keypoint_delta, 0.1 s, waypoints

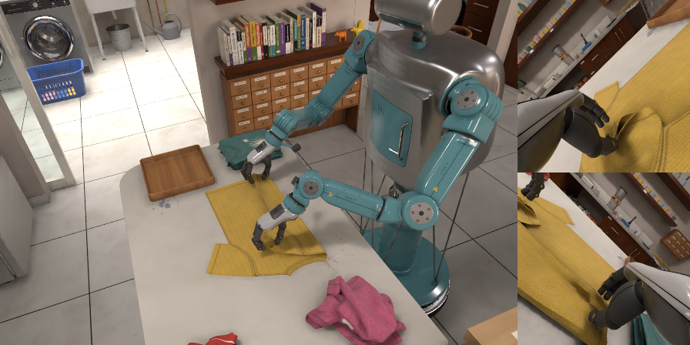R -65 869 1094, -9 100 -3, -93 -10 -35, 32, tips 15 23 125, 21 70 125, 4 70 125. L -30 867 794, -10 99 -3, 93 10 35, 31, tips 15 -24 124, 21 -70 125, 4 -70 125. Base. Camera 899, -4 61 79, 100 7 0

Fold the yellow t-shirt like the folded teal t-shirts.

R494501497498502499490498496t500500500i500500500m500501500 L493500498497502500489498496t500501500i500500500m500500500 B500500500
